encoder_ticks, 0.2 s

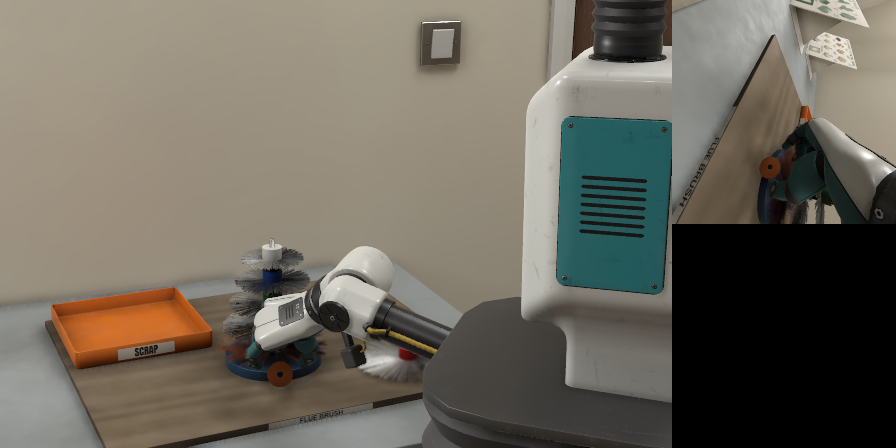R joints 1 1 107 -10 -56 -38, 483 -299 820, 28 -55 -79, 89 46 0, 32, tips 15 15 124, 15 79 125, 6 44 74, -10 40 66, -22 40 60. Torso joints 358. Base. Camera -97 1001 1468, 34 -89 -29, -93 -36 0
2060,2065,3260,1931,1409,1616,32,15,15,124,15,79,125,6,44,74,-10,40,66,-22,40,60,358,0,0,2048

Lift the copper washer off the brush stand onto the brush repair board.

2060,2076,3244,1938,1424,1623,32,15,15,125,15,79,125,6,43,74,-10,40,66,-21,40,60,358,0,0,2048
